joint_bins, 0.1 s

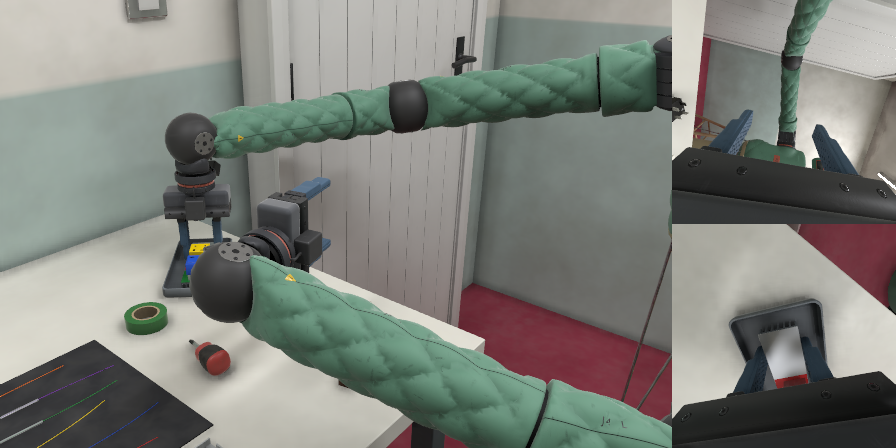R joints 76 34 -73 66 -103 92 128, 984 -298 17, 0 3 -100, -99 14 0, 44. L joints 61 21 -51 72 -35 92 14, 817 -30 185, -63 -77 0, 0 1 100, 80. Torso joints 562. Camera 963 734 516, -20 -89 -41, -98 22 0

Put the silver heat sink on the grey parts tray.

128 128 128 128 128 128 128 134 128 128 128 128 128 128 128 185 128
